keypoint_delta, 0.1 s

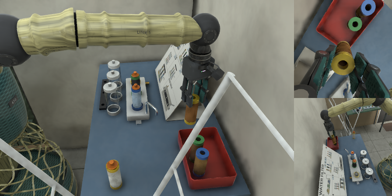R 142 482 598, -1 100 1, -91 0 -42, 37. Camera 721, -2 63 78, 100 3 0

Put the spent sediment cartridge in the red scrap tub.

R508549485493500494510501506
